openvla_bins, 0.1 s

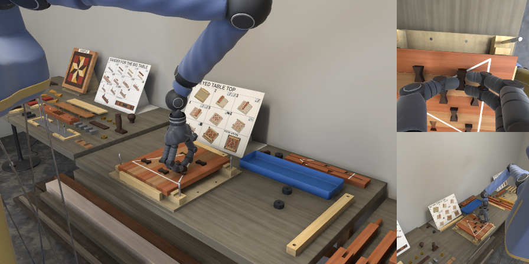R -65 131 1397, 4 92 39, -69 31 -65, 10, tips 0 -19 159, 15 15 161, -15 14 160. Base. Camera 724, -2 -93 -37

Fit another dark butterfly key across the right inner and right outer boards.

128 131 129 128 126 128 0 128 128 128 128 128 128 128 128 128 128 128 128
